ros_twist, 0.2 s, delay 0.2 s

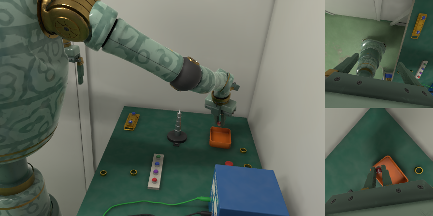R 440 -623 63, 27 -10 -96, -41 -91 -2, 16. L 280 -55 238, 0 0 -100, 0 -100 0, 110. Base. Camera -613 -570 673, 86 15 -48, 20 -98 6

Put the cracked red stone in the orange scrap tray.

right_twist: {linear: {x: -0.002, y: -0.004, z: -0.003}, angular: {x: 0.00, y: 0.00, z: 0.00}}
right_gripper: {position: 0.000}
left_twist: {linear: {x: 0.000, y: 0.000, z: 0.000}, angular: {x: 0.00, y: 0.00, z: 0.00}}
left_gripper: {position: 0.110}
cmd_vel: {linear: {x: 0.000, y: 0.000}, angular: {z: 0.00}}
